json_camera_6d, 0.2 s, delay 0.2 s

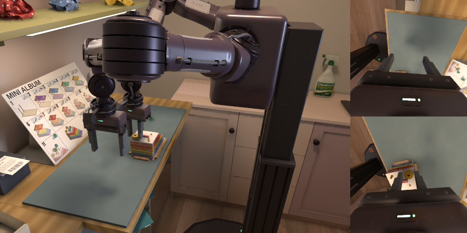R -146 64 981, -2 89 46, -93 -19 32, 33. L -197 96 789, -2 89 45, -97 -13 21, 80. Base. Camera 615, 2 -89 -46
{"right": {"position": [-0.146, 0.064, 0.981], "rotation": [-0.375, 0.423, -0.825, -0.927, -0.189, 0.325], "gripper": 0.033}, "left": {"position": [-0.197, 0.096, 0.789], "rotation": [-0.245, 0.437, -0.865, -0.969, -0.126, 0.211], "gripper": 0.080}, "base": [0.000, 0.000, 0.000]}

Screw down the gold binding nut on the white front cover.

{"right": {"position": [-0.147, 0.064, 0.981], "rotation": [0.502, 0.407, -0.764, -0.865, 0.218, -0.452], "gripper": 0.033}, "left": {"position": [-0.197, 0.096, 0.789], "rotation": [-0.245, 0.438, -0.865, -0.969, -0.126, 0.211], "gripper": 0.080}, "base": [0.000, 0.000, 0.000]}
